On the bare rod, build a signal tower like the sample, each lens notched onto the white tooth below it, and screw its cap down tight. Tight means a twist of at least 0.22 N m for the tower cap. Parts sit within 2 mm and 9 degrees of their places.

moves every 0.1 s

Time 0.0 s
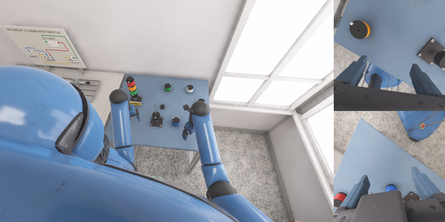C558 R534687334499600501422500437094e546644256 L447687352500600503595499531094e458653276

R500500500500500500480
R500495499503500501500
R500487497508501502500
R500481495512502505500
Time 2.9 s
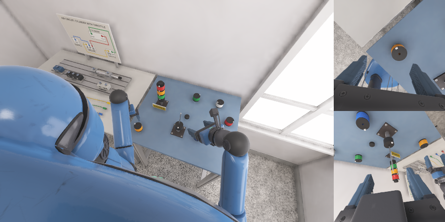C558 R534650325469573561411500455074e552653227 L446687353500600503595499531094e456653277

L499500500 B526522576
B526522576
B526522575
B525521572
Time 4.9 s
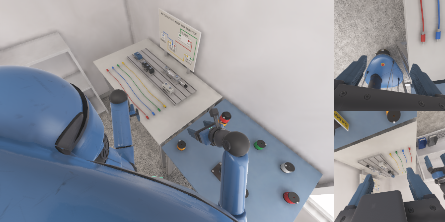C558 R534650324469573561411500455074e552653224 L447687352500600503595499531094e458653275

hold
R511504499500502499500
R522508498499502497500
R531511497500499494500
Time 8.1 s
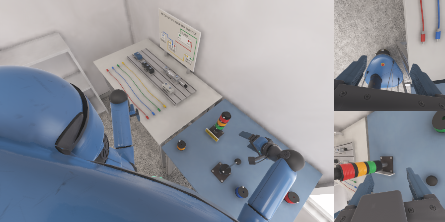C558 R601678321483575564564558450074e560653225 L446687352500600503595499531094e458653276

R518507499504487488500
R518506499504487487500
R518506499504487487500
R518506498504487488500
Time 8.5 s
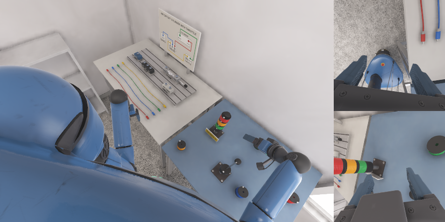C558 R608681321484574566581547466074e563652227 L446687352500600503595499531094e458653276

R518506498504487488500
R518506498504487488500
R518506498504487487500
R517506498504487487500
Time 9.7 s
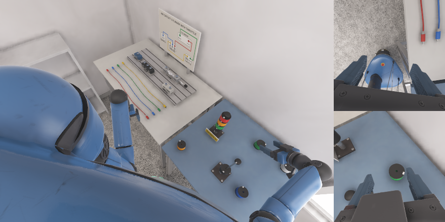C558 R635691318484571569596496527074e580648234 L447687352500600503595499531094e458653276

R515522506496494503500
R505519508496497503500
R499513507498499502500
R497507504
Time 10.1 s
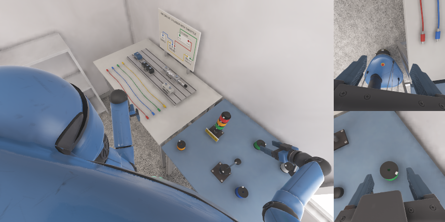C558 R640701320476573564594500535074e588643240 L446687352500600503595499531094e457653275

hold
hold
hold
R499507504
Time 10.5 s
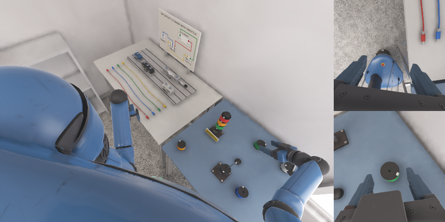C558 R640701321476573564594500535074e589642240 L447687352500600503595499531094e458653276

R497514509
R496516511
R497516511500501499500
R497514509
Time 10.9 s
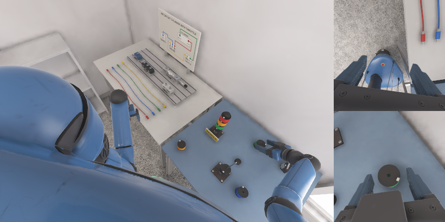C558 R639708326477573564594499534074e590640243 L446687352500600503595499531094e458653275

R497511506499500501500
R498508505
R499506504500501500460
R499503502500500500460
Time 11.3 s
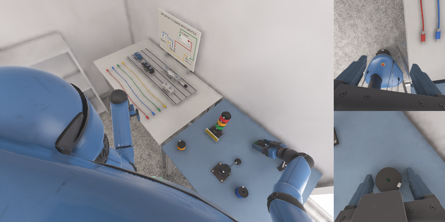C558 R638712328477573564594500534074e592639246 L446687352500600503595499531094e458653276

R499500501500499500460
hold
R500500499500500500460
R500500499500500500460
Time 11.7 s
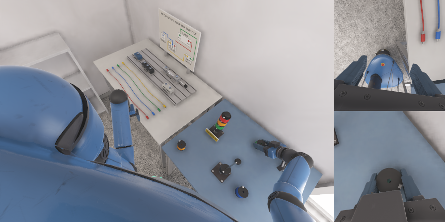C558 R638712328476573564594500535049e593638247 L447687352500600503595499531094e458653276

R500500500500500500490
R500500500500500500490
R500500500500500500490
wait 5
R500492500501500499500
R500482500502500498500
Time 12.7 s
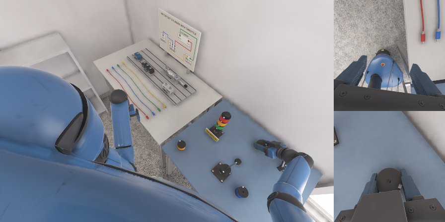C558 R638711328477573564594499535049e592639246 L446687352500600503595499531094e458653276

R500474500501500499500
R500469500499500502500
R499470499498500503500
R499474500498500502500
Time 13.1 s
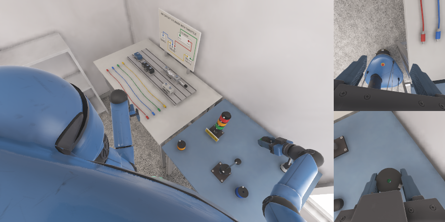C558 R638700328476573564594500534049e589641244 L447687352500600503595499531094e458653276

R500480500
R500486500501500499500
R500493500
hold
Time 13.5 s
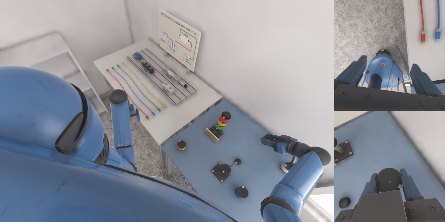C558 R638692328477574564594500534049e588642243 L446687352500600503595499531094e458653275

hold
hold
B498502500
B491506500
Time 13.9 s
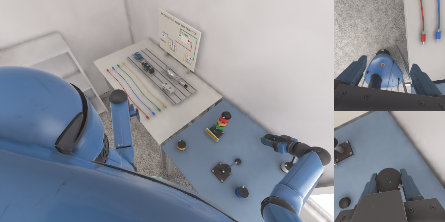C558 R637693328476573564594501534049e587642243 L446687352500600503595499531094e457653275

B482512500
B473518500
B466523500
B461526500
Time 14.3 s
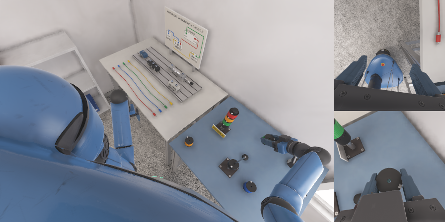C558 R637692328476573564594501534049e590642244 L446687352500600503595499531094e460653277

B459528500
B459528500
B461526500
B466523500
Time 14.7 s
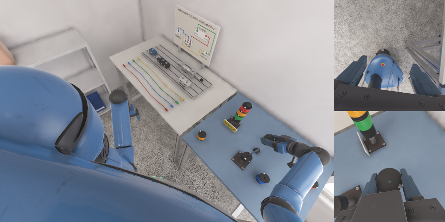C558 R638692328477573564594500534049e591642244 L447687352500600503595499531094e461653277

B472519500
B479514500
B488508500
hold
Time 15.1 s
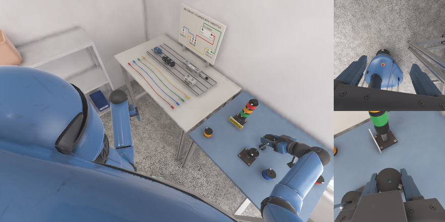C558 R638691329477573564594500534049e589642244 L447687353501600503595498531094e459654276

hold
hold
hold
hold
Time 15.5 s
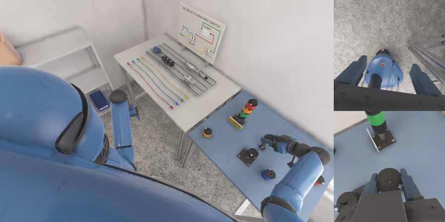C558 R637693328476573564594501534049e587642242 L446687352500600503595499531094e457653275

hold
R498488497500501497500
R499480495500504495500
R500479494496508496500
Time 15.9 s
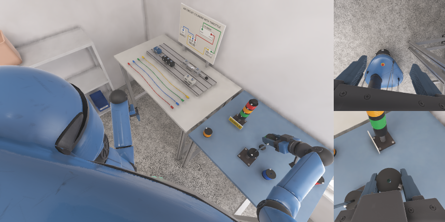C558 R637687327483575564595496530049e585644241 L447687352500600503595499531094e458653276

R500480494492512497500
R500481494491515498500
R499484495491516499500
R499486495491516500500
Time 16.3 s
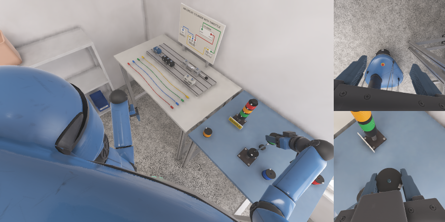C558 R637679324499584555600496508049e580646240 L447687352500600503595499531094e458653276

R499487495492516499500
R499487495494516499500
R499487495495517499500
R499487495495518499500
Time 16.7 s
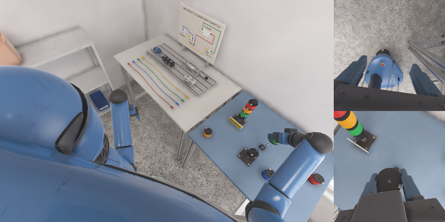C558 R637674322511588546599495485049e576647241 L446687352500600503595499531094e458653275

R498487495496518499500
R498487496497517498500
R497488496497518498500
R497489496498518498500
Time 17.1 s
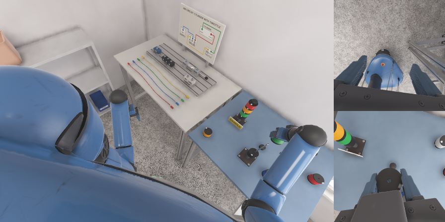C558 R636667320527590535589491456049e574647242 L447687352500600503595499531094e458653276

R497488496499518498500
R496488496500518498500
R495489496500518498500
R495489496501518498500
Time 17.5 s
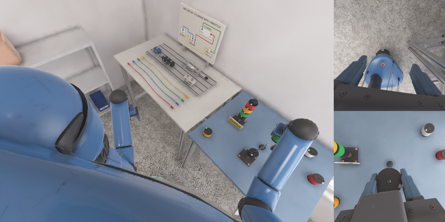C558 R634663318537589527575488435049e572647244 L446687352500600503595499531094e458653276

R495489496501518497500
R494490496501517497500
R493490497502517496500
R492491497503518496500
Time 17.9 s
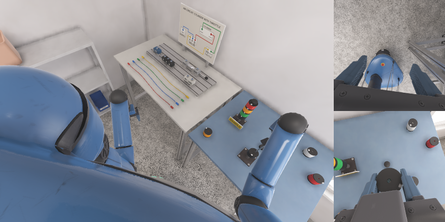C558 R631658317549586517551487415049e569647246 L446687352500600503595499531094e458653276

R492491496503518496500
R492491496503517496500
R492491496504517496500
R492492496504517496500
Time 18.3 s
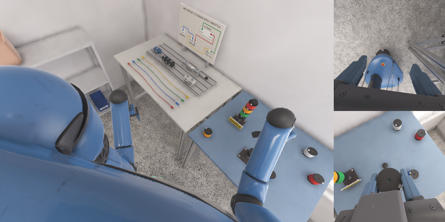C558 R628654315557582507525490404049e566647247 L446687352500600503595499531094e458653276

R492493496504517495500
R491492496505516494500
R490492495505516494500
R488492491506515494500
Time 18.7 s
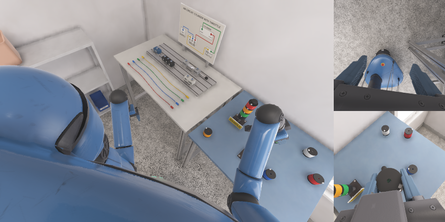C558 R623651313565576497500497400049e564647249 L446687352500600503595499531094e458653276

R487493489506513494500
R491501490503508496500
R496507493500504499500
R499506496
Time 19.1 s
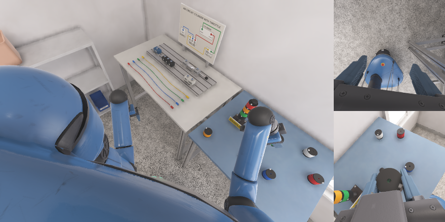C558 R620652309568573493489501401049e561648246 L447687352500600503595499531094e458653276

hold
hold
hold
R499506500
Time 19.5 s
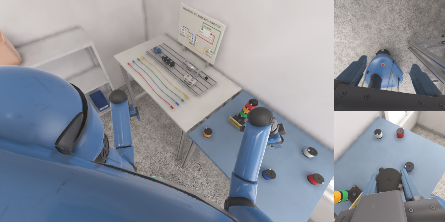C558 R620652309568573493489501401049e561648246 L446687352500600503595499531094e458653275

R499513500
R500514500
R500511500
R500510500
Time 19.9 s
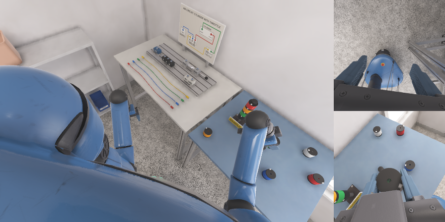C558 R620658309568573493489501401049e560649244 L446687352500600503595499531094e458653276

R500511500
R499516499499501500500
R499522499500502500500
R500529500500505500500
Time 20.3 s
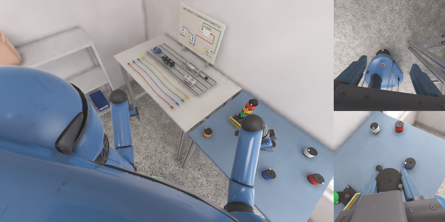C558 R620665309568573491487500401049e559650242 L447687352500600503595499531094e458653276

R500533500500507500500
R500535499500508500500
R499535499500508500500
R499531499501507500500
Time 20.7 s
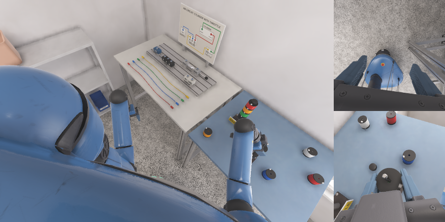C558 R620681308566573483475500403049e559649242 L446687352500600503595499531094e458653276

R499526499501505501500
R500518500500503501500
R500511500500501500500
R500507500
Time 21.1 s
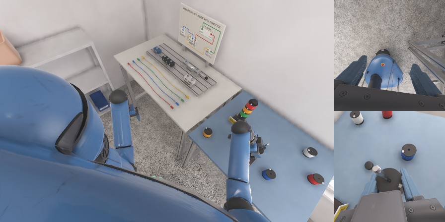C558 R620690308565573479470500405049e560649243 L446687352500600503595499531094e458653276

R499506500
hold
hold
R500500500500500500525
R500499500
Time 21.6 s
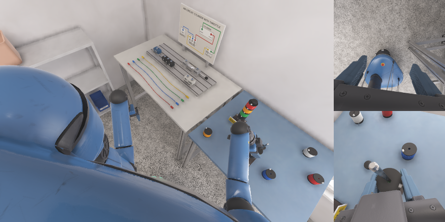C558 R620691308565573480470500405049e560649243 L446687352500600503595499531094e458653276

hold
hold
hold
hold
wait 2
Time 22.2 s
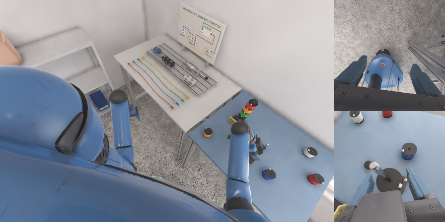C558 R620691308565573480470500405074e560649243 L446687352500600503595499531094e458653276

R491497502
R480495506500499500500
R471494511502495500500
R464494516503490500500
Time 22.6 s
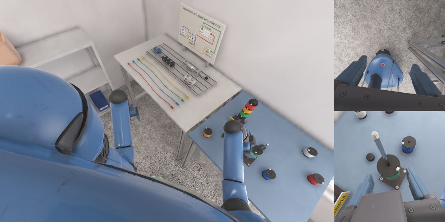C558 R610689312566573485476502403074e557649243 L446687352500600503595499531094e458653275

R461498522503486499500
R460503526501484500500
R460509526498483500500
R460512525497483500500
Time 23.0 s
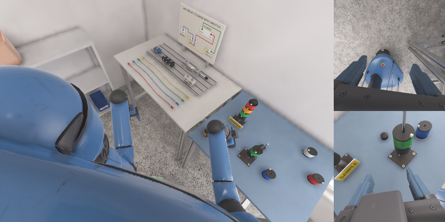C558 R592691323569573501500502400074e553650242 L447687352500600503595499531094e458653276

R457510522499484500500
R454506519500484501500
R454503519501484501500
R455500521501484500500
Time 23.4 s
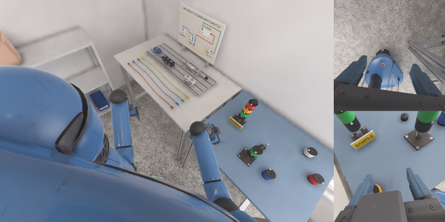C558 R572693333566573518525502403074e548649243 L447687352500600503595499531094e458653276

R457499523500486500500
R462502523499489500500
R476510521499493500500
R491517516499497500500
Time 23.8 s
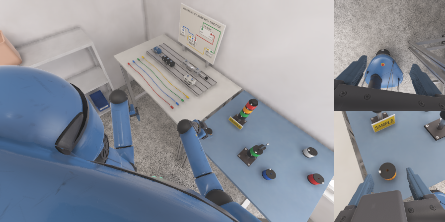C558 R558696342564572526538500408074e543647249 L447687352500600503595499531094e458653275

R502517509499499501500
R506512504
R504506501
R501501500
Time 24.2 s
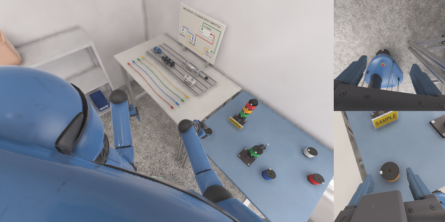C558 R559701344563573526539500408074e542646252 L446687352500600503595499531094e458653276

R500500500
hold
R501501500
R505507502
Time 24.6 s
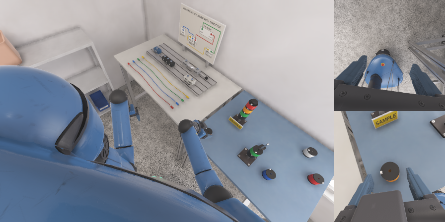C558 R560701344563573526539500408074e543646252 L447687352500600503595499531094e458653276

R508513503
R510515504501501500500
R511516505
R509514504
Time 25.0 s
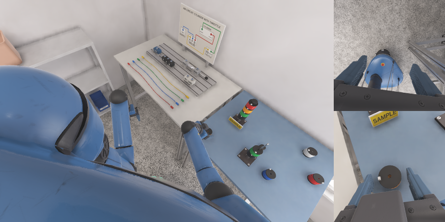C558 R564709346563573526538500407074e543644255 L446687352500600503595499531094e458653276

R507511502
R505508502500499500500
R504506501499499500460
R502503501500500500460
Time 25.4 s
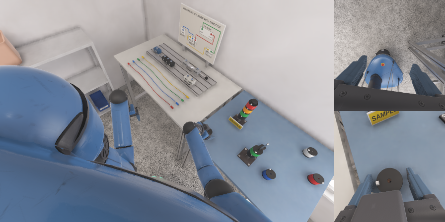C558 R567712347563573526538500408074e544643257 L446687352500600503595499531094e458653276

R501501500500500500460
R500500500500500500460
R500500499500500500460
R500500499500500500490
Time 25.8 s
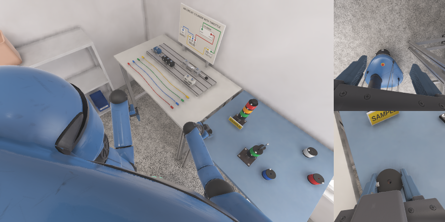C558 R567712347563573526538500408049e544643257 L447687352500600503595499531094e458653276

R500500500500500500490
R500500500500500500490
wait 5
R500489500501500500500
R501478500503500501500
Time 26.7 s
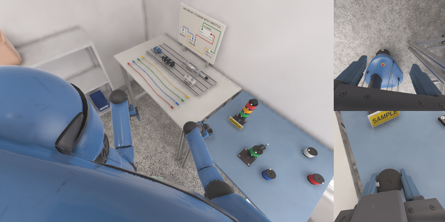C558 R567710347563573527538501408049e544644256 L446687352500600503595499531094e458653275

R503471499506499503500
R506467497506498505500
R510466494502494507500
R512468492498490509500
